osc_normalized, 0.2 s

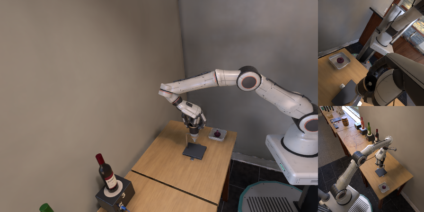R 608 -122 225, 0 -2 -100, -98 19 0, 49, tips 20 30 176, 34 100 178, 8 101 178, -14 61 79, -31 59 72. Base. Camera 616 761 880, 18 -86 -48, -98 -12 -16

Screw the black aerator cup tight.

[-0.004, 0.002, -0.002, -0.001, -0.001, -0.332, 0.50, 0.000, 0.000, 0.000, 0.000, 0.000, 0.000, 0.000, 0.000, 0.000, 0.000, 0.000, 0.000, 0.000, 0.000, 0.000, 0.000, 0.000, 0.000]
